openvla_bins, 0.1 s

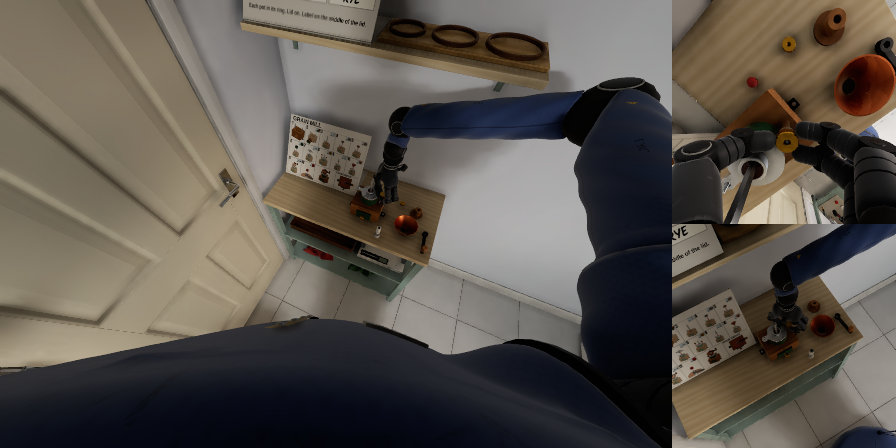R 206 -127 1005, 0 52 85, 35 80 -49, 20, tips 0 -21 158, 15 22 160, -15 21 160. Base. Camera 930, 0 -52 -86

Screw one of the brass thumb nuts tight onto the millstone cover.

128 128 128 128 137 143 2 128 131 126 128 125 127 128 125 127 128 128 128
